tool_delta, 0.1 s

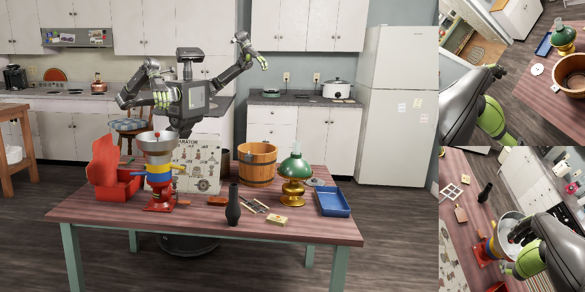R -272 286 1565, 0 100 0, 48 -1 -88, 40, tips 15 19 124, 21 75 126, 4 75 125, -13 75 122, -28 77 109. L 204 138 1996, 0 100 0, -79 0 61, 96, tips 15 29 113, 21 -122 114, 4 -122 115, -13 -123 111, -29 -119 91. Base. Camera 748, 0 30 95, 100 -1 0

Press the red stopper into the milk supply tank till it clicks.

R502499501500500500501t500500500i499500500m500500500l500500500 L500500500t500500500i500500500m500500500r500500501l500500501 B500500500
